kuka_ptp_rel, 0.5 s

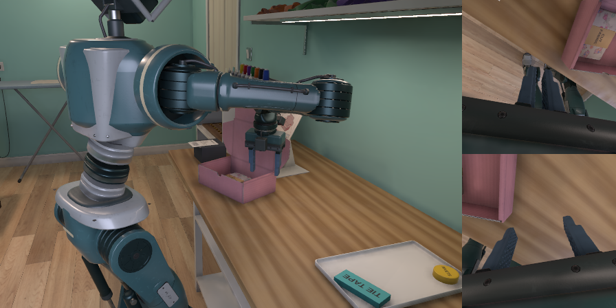R joints 86 53 -100 123 77 -76 50, 386 -185 135, 9 4 -100, 36 -93 -1, 67. L joints 93 61 -97 113 96 -78 49, 415 231 190, -1 -16 -99, -4 -99 16, 10. Torso joints 440. Base. Camera -436 -874 530, 67 68 -31, 72 -70 1

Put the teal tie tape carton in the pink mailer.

R: PTP_REL {A1 -1.16, A2 29.31, A3 -1.80, A4 3.50, A5 2.33, A6 5.10, A7 -43.40}
R: GRIP(64.2)
L: PTP_REL {A1 -0.08, A2 -0.01, A3 -0.05, A4 -0.06, A5 -0.05, A6 0.09, A7 -0.06}
